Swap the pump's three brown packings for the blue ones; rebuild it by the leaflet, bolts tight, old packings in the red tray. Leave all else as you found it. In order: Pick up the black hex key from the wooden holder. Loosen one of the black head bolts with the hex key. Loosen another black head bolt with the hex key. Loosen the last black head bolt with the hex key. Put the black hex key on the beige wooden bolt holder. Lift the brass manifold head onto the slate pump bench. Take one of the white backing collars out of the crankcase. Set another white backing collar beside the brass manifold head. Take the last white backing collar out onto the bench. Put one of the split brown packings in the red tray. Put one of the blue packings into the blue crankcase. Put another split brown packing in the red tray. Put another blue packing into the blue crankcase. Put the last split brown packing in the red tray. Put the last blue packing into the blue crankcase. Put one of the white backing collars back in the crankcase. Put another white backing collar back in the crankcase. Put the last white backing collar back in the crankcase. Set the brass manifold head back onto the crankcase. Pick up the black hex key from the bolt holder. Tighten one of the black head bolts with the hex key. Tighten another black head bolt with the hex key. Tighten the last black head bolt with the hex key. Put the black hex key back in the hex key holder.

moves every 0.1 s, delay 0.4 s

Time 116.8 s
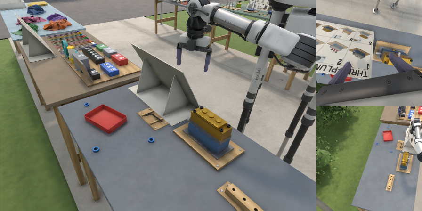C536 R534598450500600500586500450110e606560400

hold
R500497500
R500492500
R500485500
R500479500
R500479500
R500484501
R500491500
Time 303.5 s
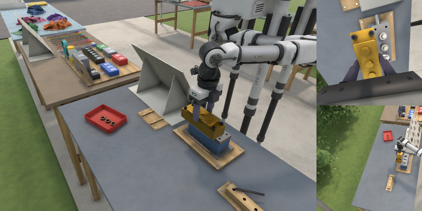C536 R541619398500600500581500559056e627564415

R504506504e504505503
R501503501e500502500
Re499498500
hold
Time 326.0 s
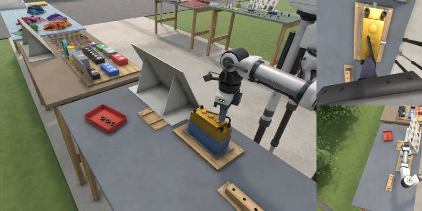C536 R558625399501600500556500583000e621575335

R500500461500507499500
R479500468500508499500
R464500483500508499500
R462501504500508500500
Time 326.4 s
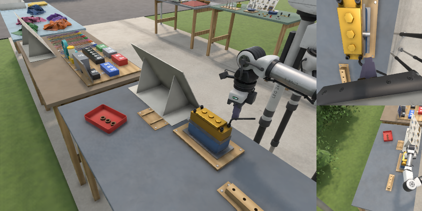C536 R571625398499600500565500576000e630576333

R469500524499507500500
R487500536499507501500
R508500539499507501500
R527500528500508500500
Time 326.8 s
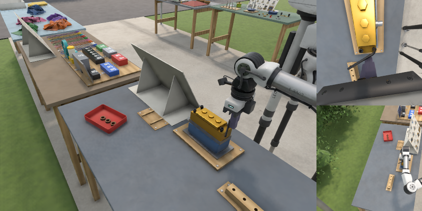C536 R562625387501600501573499569000e634581331

R538500510501508500500e519507494
R536500488501507500500
R526501470501507500500e548503491
R506500462500508499500e540496494
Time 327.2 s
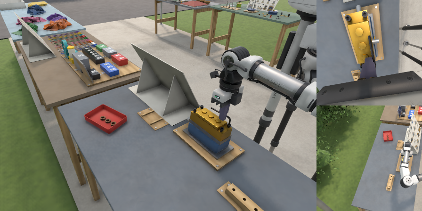C536 R560625401500600499579500561000e620578335

R486500464500508499500e518497498
R469501478500507500500
R460501497500507500500
R466500518499508500500
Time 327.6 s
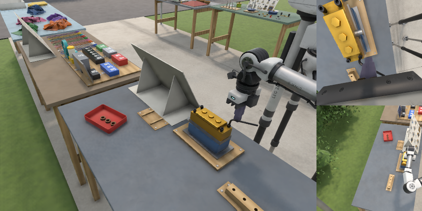C536 R572625395500600500585500552000e632580332

R480500534499508500500
R502500538499507501500
R522500533500507501500
R535500516501507501500
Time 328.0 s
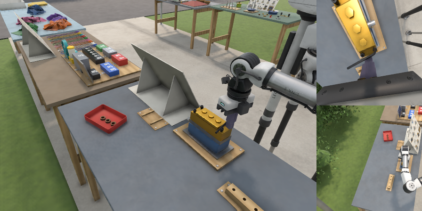C536 R560625389501600501591499542000e631580332

R539500496501508500500
R530500476500508499500
R513501463500508499500e542503493
R492501463500507499500e527494497
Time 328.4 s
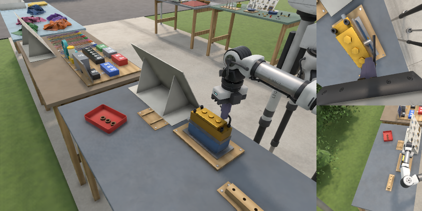C536 R562625402500600499595500533000e620577335

R473500472500507500500
R462500491500507500500
R460501511500508500500
R470501529500507500500
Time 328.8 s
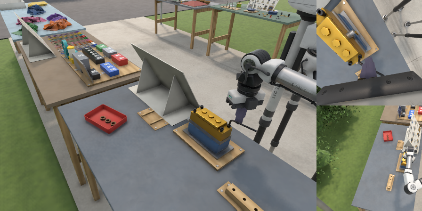C536 R571625392500600500598500522000e635580331

R484500540499506501500
R499500540499505501500
R511501534500505500500
R513501523501503500500
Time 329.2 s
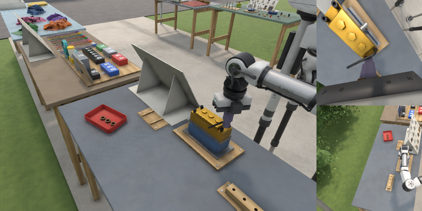C536 R557626391501600500599499511000e628578333

R508500511
hold
hold
hold
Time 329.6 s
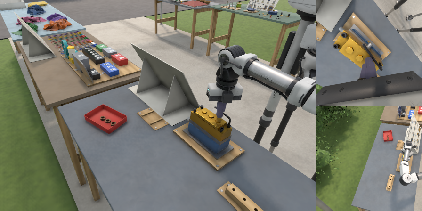C536 R558626405500600499600500504000e615576337

R511500504
R523501508
R536501504
R544501495
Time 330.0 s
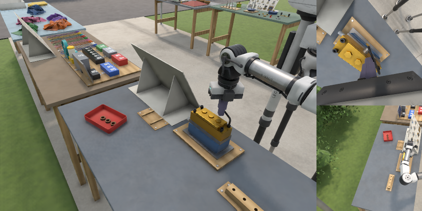C536 R559626407500600500600500504000e615575337

R545500481
R539501468
R524501459
R509501455
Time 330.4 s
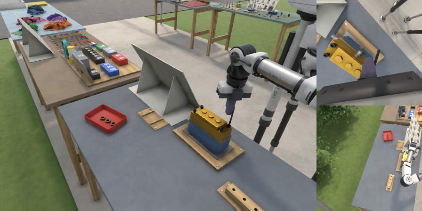C536 R569626409500600500600500504000e619575336

R495500458e535500500
R488500462e523490502
R482500467e507490502
R478500471
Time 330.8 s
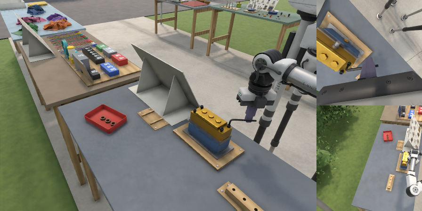C536 R582626396499600500600501504000e641580331

R477500476
R477500480
R479500483
R482501486
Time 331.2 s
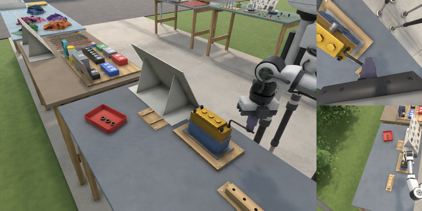C536 R577626384500600502600500503000e650580331

R487501487
R490501489
hold
hold
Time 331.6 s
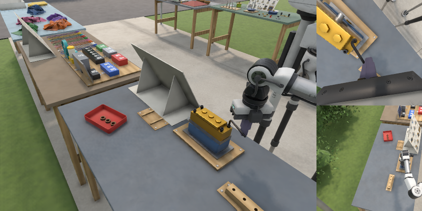C536 R571626380501600502600499503000e646580331

hold
R499501493
R505499495
R509493497
R508486503499499501532
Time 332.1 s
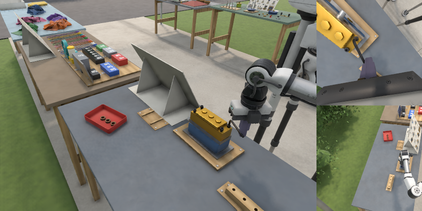C536 R570626379502600502600498503000e645580331

R500485513501495501500
R490489522504490501500
R482494528506486500500
R481497530506485501500
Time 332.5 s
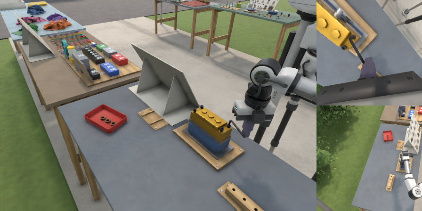C536 R573624378500600500600500504000e648580331

R485499526505487501500
R489500518504491501500
R494500509502495500500
hold
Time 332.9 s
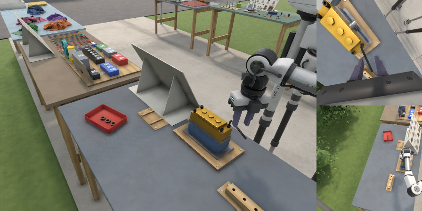C536 R569620387499600506598500519032e643576332

R500500501
hold
hold
hold
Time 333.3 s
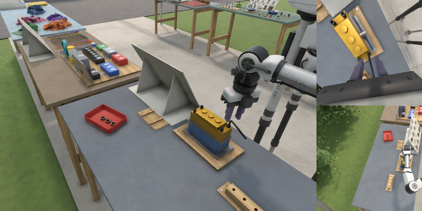C536 R565620393498600509595500530032e636574332

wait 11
R500504500
R499509501499500501500
R499511501
R500510501499500501468
R500506500
hold
